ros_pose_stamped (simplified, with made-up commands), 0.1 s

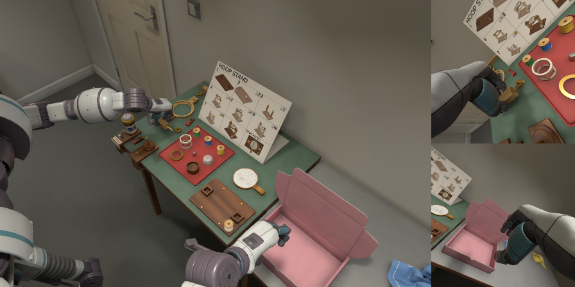R 666 -324 323, 34 3 -94, 88 34 33, 56, tips 21 20 153, 30 96 155, 6 96 154. L 568 488 91, -9 24 -97, -92 -38 0, 20, tips 21 -37 153, 33 -77 155, 9 -77 154. Base. Camera 430 -628 1164, 22 62 -75, 93 -36 -3
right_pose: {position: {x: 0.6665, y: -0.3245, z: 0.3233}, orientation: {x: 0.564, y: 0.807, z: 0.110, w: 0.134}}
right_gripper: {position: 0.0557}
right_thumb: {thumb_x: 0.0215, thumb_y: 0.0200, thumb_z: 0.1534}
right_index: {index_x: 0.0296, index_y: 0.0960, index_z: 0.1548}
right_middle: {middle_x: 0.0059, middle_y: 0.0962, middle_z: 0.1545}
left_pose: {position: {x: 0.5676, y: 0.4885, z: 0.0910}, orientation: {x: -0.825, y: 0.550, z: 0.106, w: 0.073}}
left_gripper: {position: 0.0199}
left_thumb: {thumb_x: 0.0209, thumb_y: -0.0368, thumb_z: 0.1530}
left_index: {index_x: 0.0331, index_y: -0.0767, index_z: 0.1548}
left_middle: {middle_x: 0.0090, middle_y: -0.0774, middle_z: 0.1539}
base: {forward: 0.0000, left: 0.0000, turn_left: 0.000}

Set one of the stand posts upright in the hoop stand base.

right_pose: {position: {x: 0.6666, y: -0.3247, z: 0.3235}, orientation: {x: 0.564, y: 0.807, z: 0.110, w: 0.134}}
right_gripper: {position: 0.0554}
right_thumb: {thumb_x: 0.0215, thumb_y: 0.0202, thumb_z: 0.1534}
right_index: {index_x: 0.0296, index_y: 0.0962, index_z: 0.1548}
right_middle: {middle_x: 0.0059, middle_y: 0.0957, middle_z: 0.1545}
left_pose: {position: {x: 0.5754, y: 0.4476, z: 0.1154}, orientation: {x: -0.831, y: 0.554, z: 0.037, w: 0.027}}
left_gripper: {position: 0.0051}
left_thumb: {thumb_x: 0.0243, thumb_y: -0.0672, thumb_z: 0.1423}
left_index: {index_x: 0.0309, index_y: -0.0609, index_z: 0.1495}
left_middle: {middle_x: 0.0081, middle_y: -0.0637, middle_z: 0.1480}
